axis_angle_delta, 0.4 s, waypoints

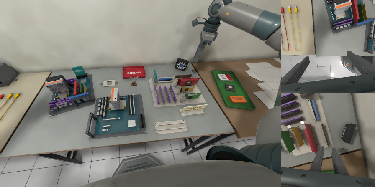R 638 -480 167, -1 1 -100, 86 -51 -1, 26. L 426 491 307, 0 0 -100, 3 -100 0, 128. Base. Head -12 52. Camera 128 -15 560, 60 -12 -79, -20 -98 0

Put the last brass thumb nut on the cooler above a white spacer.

right position: 5.5 -6.8 -5.6; rotation: -0.26 -0.30 0.92 2.4
left rotation: -0.87 0.50 -0.02 0.1
base: 0.0 0.0 0.0
